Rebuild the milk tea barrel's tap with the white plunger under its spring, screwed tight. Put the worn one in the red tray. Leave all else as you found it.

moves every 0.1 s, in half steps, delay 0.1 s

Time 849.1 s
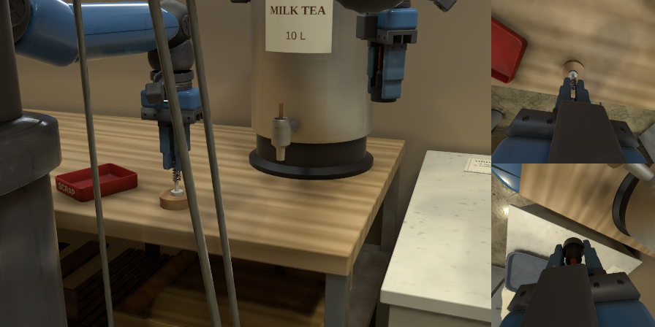C517 R557543475500600500475500597039e535496399 L473575479500600500594500465013e432505411

L499512497
L500504500
hold
hold
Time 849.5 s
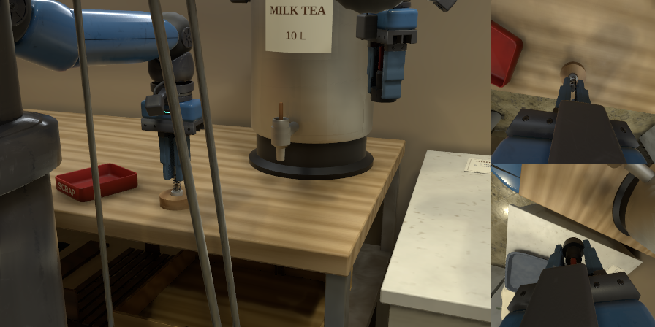C517 R557543475500600500475500597039e535496399 L473578479500600500594500465013e432505412

L500498500500502500515
hold
hold
L499500497
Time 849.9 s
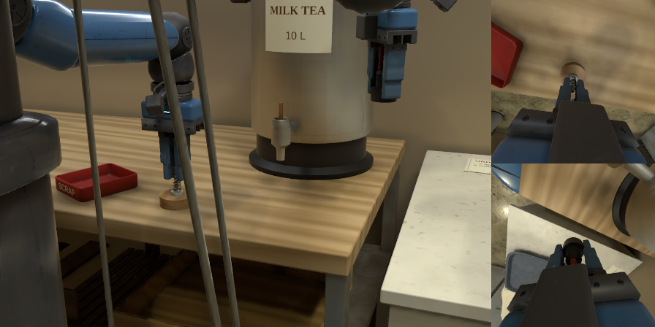C517 R557543475500600500475500597039e535496399 L473578479500600500593500464013e432505412

hold
L500500500
L500496500
L500484500
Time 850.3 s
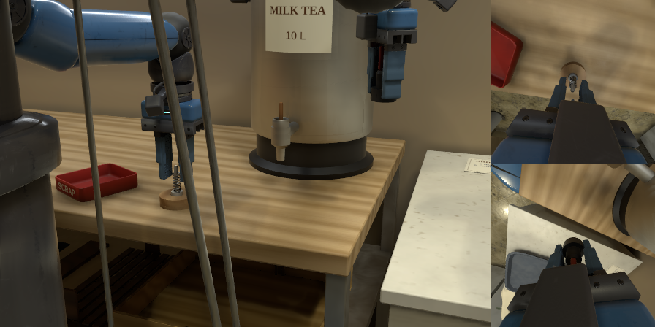C517 R557543475500600500475500597039e535496399 L473578479500600500593500464028e432505412

L500466500
L504444502
L510426502
L529416509
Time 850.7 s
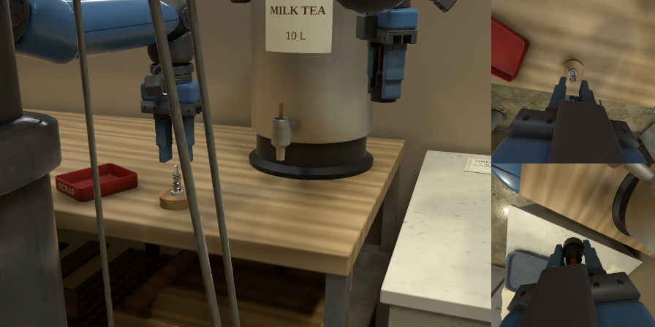C517 R557543475500600500475500597039e535496399 L474569479500600501593500464028e431505411

L547416518
R502500501 L561428522
L567444522
L558464518
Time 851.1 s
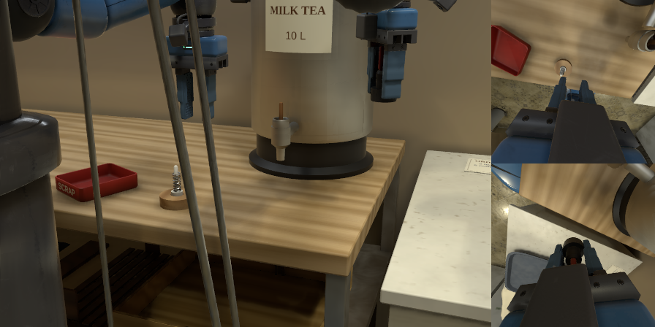C517 R557543475500600500475500597039e535496399 L484552483500600501593500464028e437503417

L542478513
L528486511
L524490509
L541488512
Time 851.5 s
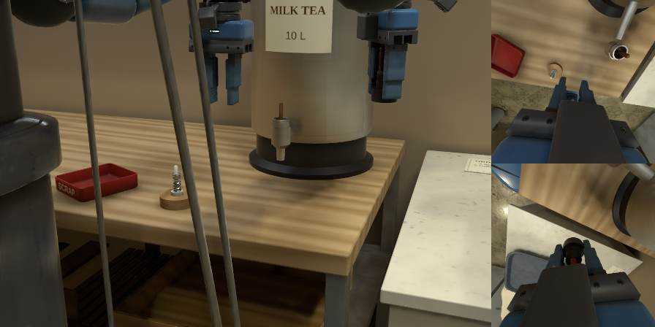C517 R557543475500600500475500597039e535496399 L493547486499600500593501464028e444500423

L560486519
L578488528
L585492531
L574498526
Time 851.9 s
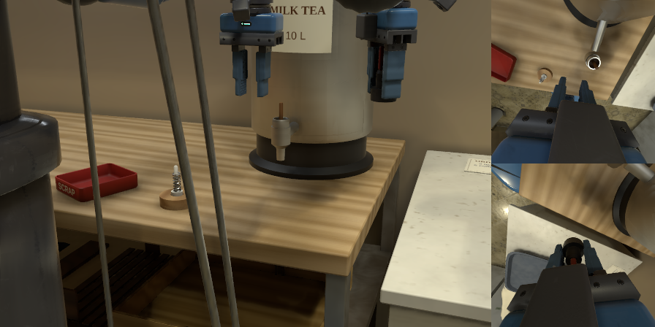C517 R557543475500600500475500597039e535496399 L508545491499600500593501464028e453494430

L553510518
L529528509
L510540502
L500540500
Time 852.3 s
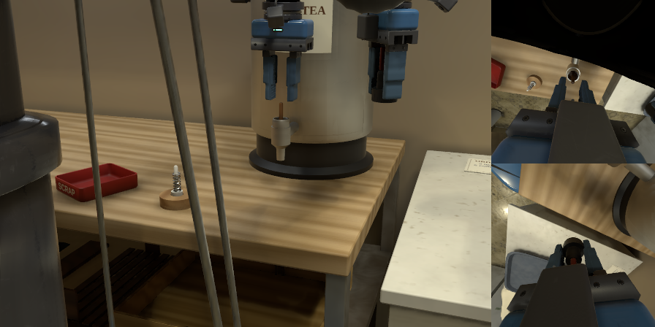C517 R558543475500600500475500597039e535496399 L518549494499600500593501464028e462485437

L500530500
L500516500
hold
hold
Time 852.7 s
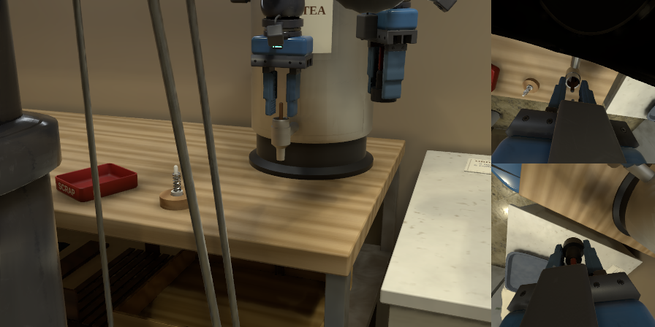C517 R557543475500600500475500597039e535496399 L518555494500600500593500464028e463485437

L498498499500500500472
hold
hold
hold
hold
